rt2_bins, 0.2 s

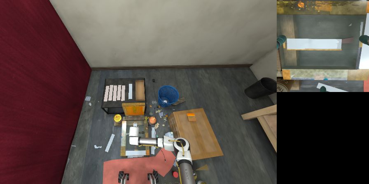R 612 37 260, 1 1 -100, -88 47 0, 163, tips 0 -94 199, 81 47 199, -66 39 200. Base. Head 0 62. Camera 507 -3 1458, 46 0 -89, 0 -100 0

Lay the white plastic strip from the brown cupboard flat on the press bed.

0 130 120 152 128 128 128 16 128 128 128 128 128 128 128 128 128 128 128 128 128 128
